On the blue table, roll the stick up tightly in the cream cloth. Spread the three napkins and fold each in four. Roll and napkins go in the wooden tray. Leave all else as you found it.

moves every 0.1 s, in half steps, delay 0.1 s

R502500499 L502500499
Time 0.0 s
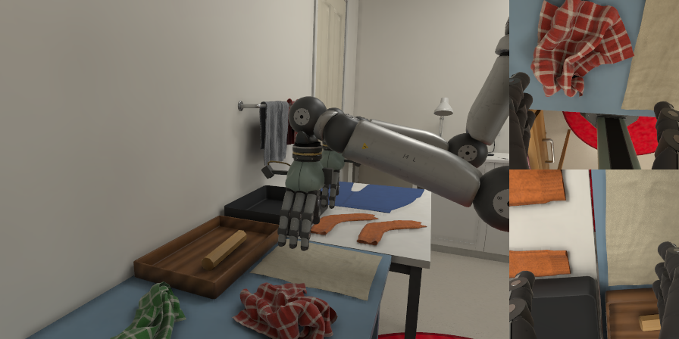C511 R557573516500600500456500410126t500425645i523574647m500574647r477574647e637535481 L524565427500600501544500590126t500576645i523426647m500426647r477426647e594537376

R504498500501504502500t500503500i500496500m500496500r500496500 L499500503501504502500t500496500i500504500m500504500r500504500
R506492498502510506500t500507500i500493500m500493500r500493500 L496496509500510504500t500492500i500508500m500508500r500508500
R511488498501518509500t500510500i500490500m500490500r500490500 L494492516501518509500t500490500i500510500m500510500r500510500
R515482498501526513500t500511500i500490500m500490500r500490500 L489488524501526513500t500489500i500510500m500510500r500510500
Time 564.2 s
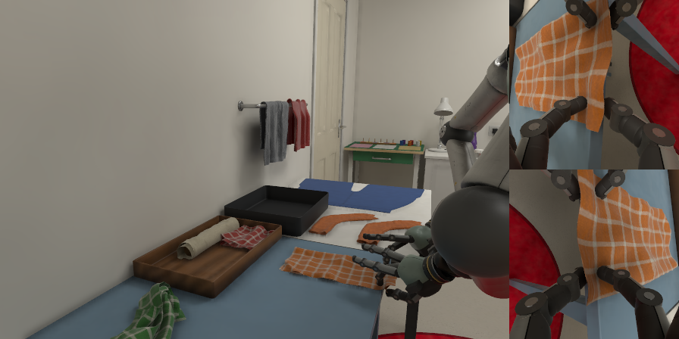C511 R589610469424563486436430531006t500487645i523603629m500511648r477603629e664528541 L577610446463563569563571469011t500515645i523398629m500485648r477401633e560536341

R503504497502500500500t500507499 Lt500494500
Rt500507499m500497498 Lt500494500m500501499
Rt500507499 Lt500494499
Rt500507499 Lt500494499
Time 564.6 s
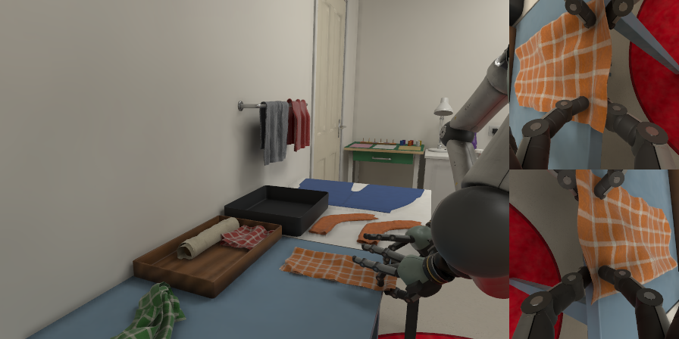C511 R589610469424563487436429531003t500492646i523603629m500513648r477603629e665529541 L577610446463563568563571469004t500509646i523398629m500487648r477401633e560536341

Rt500502499m500494498 Lt500497499m500504499
Rt500505497i500498502m500487495r500499501 Lt500495498i500502502m500510496r500497497
Rt500508495i500494505m500480492r500495504 Lt500492496i500504504m500517493r500501500
Rt500511494m500477490r500492506 Lt500490494i500506505m500520491r500504503
R502504500i500494505r500493506 Lt500494497i500506505m500513495r500504503
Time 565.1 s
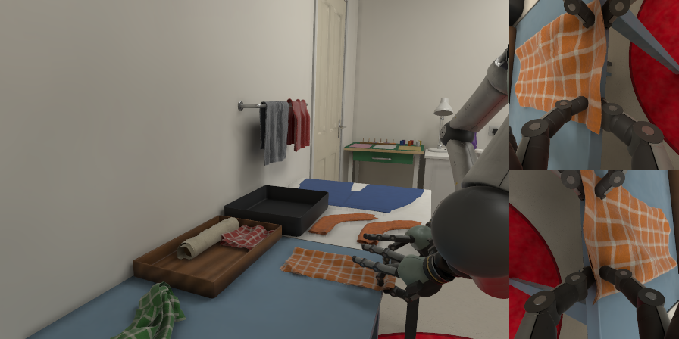C511 R589610469423563487436429531000t500494645i523600632m500513648r477600632e664529541 L577610446463563569563571469000t500505645i523399631m500487647r477404635e560536341

Ri500494505r500494505 Lt500496498i500506505m500511496r500501500
R504504499t500510495i500494505r500493505 L502504498i500506505r500497498
Ri500493505 L502502498i500504503
R505504497 L503502497i500499499r500495496
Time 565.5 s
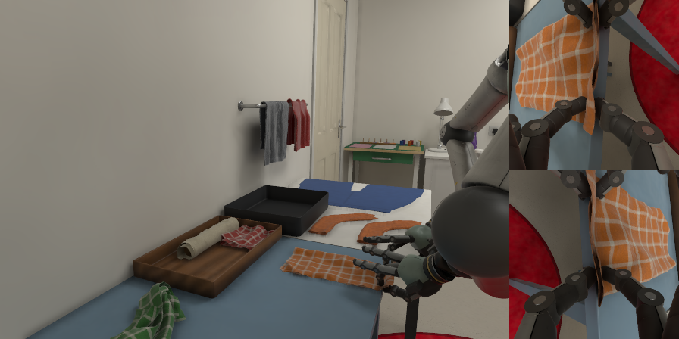C511 R589610469423563487437429531000t500495645i523593637m500512648r477592638e665529541 L577610446463563569563571469000t500505644i523406637m500487647r477409639e560536341

Rr500495503
R503502497i500497502r500494503 L503502497
R504502499i500497502r500494503 Lt500495498i500497497m500513495
R504502499r500495503 Lt500494498i500498498m500514495r500498498
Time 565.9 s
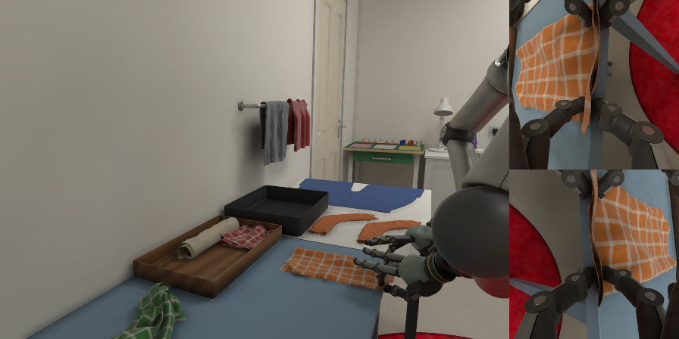C511 R589610469424563487436429531000t500495645i523588640m500512648r477585642e665529541 L578610446463563569563571469000t500505644i523408638m500487647r477408638e560536341

R503502497r500495502 L504500499t500493497i500499499m500515494r500498499
R503502497 Li500499499m500516493r500499499
R503500497 Lt500492496i500499499m500517493r500499499
Rr500498501 L502502498t500491496i500499499m500518492r500501501
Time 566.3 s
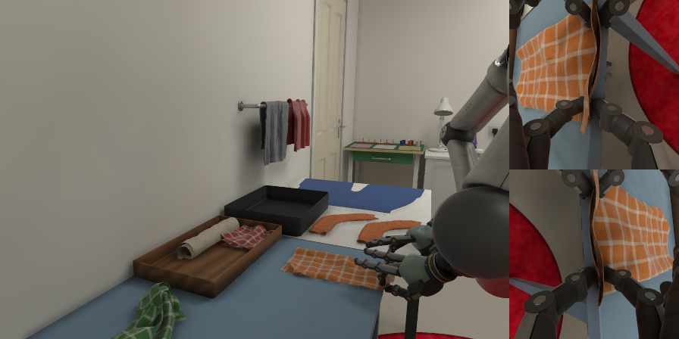C511 R590610469424563487436429531000t500494645i523586642m500512648r477579644e665529541 L578609446463563568563571469000t500504644i523411640m500487647r477409638e561537341

L502500498i500499499r500505503
R502500498
L502500500i500497498
L504500499r500504502
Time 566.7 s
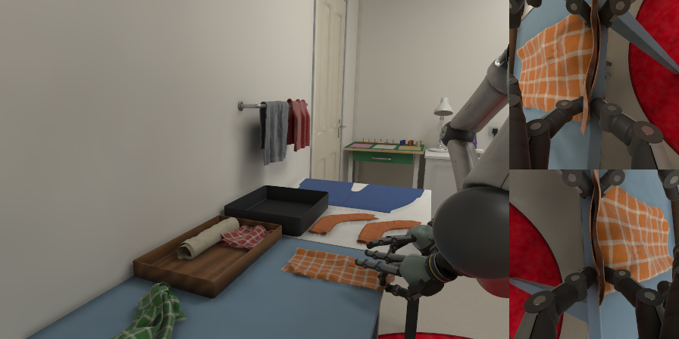C511 R590610469424563487436429531000t500494645i523586642m500511648r477578645e665529541 L578609445463563568563571469000t500504644i523415643m500488647r477413641e561537341

R502500500 Lr500504502
R504500499 Lr500504502
Re495496503 L502500498r500504502
R502500498 Lr500504502
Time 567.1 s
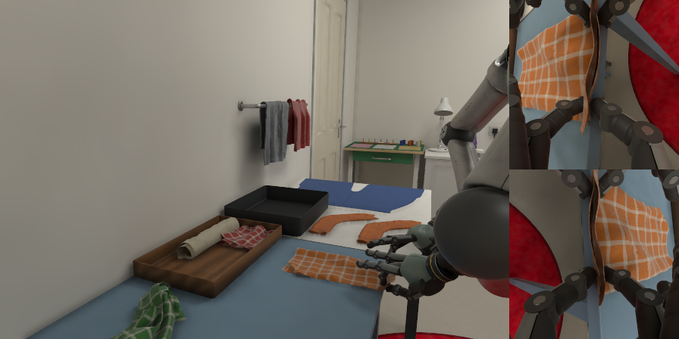C511 R590609469424563487436429531000t500494645i523586642m500511648r477578645e665528541 L579609445463563568563571469000t500504644i523414642m500488647r477417643e561537341

hold
Lr500503501
hold
Lr500502501
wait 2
R500486500 L500484500
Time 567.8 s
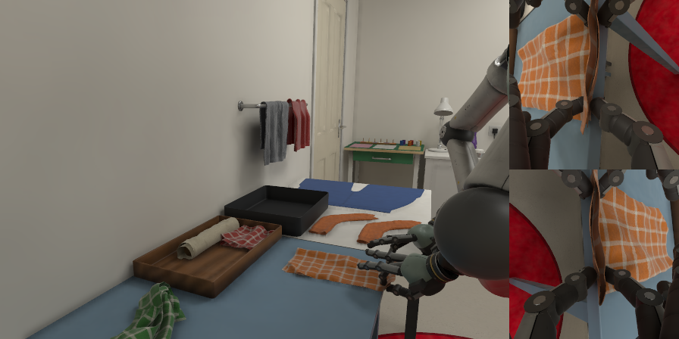C511 R590609468424563487436429531000t500494645i523586642m500511648r477578645e665528541 L579609445463563568563571469000t500504644i523414642m500488647r477422645e561537340

R497466503 L497466503
R489446504497500497500 L489446506499500496500e474472491
R481434508496500493500 L481434508496500493500e463458489
R474430512496500491500 L474430514496500489500e456446487
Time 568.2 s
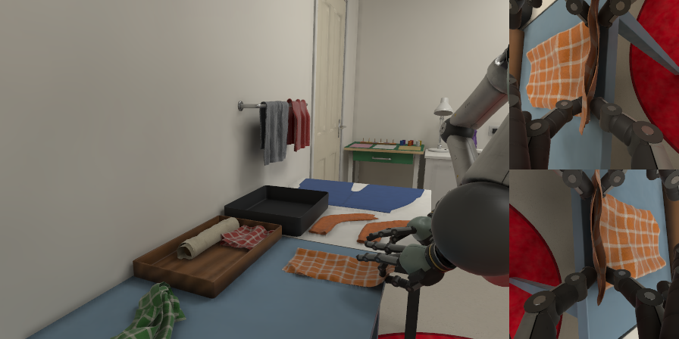C511 R589600469425565486435431532000t500494645i523586642m500511648r477578645e665522546 L577600446465564568565569468000t500504644i523414642m500488647r477422645e556531339

R468432515494500489500 L469432517495500487500e452436486
R467438517493500487500 L467436517496500489500e449428490
R467444517495500487500 L468442515494500489500e451426498
R467444517496500489500 L467444517494500489500e454428504
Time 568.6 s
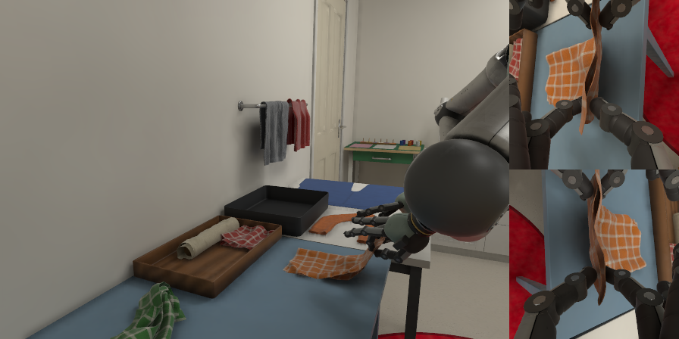C511 R581586473431570483429438535000t500494645i523586642m500511648r477578645e662508553 L570585450470570565570562466000t500504644i523414642m500488647r477422645e546517337

R468444515496498491500 L466444515496500491500e459434511
R466442515496498491500 L466442513496500491500
R463442516496500491500 L462442512496500491500
R461442517496500489500e451438508 L458442513494500489500
